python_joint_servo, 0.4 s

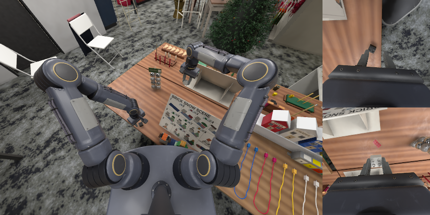R joints 7 47 29 68 -41 77 -115, 584 -174 300, 1 0 -100, 62 78 1, 30. L joints 9 45 15 124 -70 33 -64, 360 160 112, 0 0 -100, -73 68 0, 43. Torso joints 577. Base. Head 0 58. Camera 43 0 836, 53 0 -85, 0 -100 0
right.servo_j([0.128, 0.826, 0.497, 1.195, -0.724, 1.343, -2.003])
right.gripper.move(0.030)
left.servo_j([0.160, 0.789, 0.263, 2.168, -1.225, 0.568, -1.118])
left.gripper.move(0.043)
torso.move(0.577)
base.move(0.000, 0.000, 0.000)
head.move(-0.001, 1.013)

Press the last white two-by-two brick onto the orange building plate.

right.servo_j([0.108, 0.613, 0.584, 1.480, -0.662, 1.348, -1.881])
right.gripper.move(0.000)
left.servo_j([0.161, 0.785, 0.266, 2.168, -1.220, 0.571, -1.122])
torso.move(0.575)
head.move(0.000, 1.011)
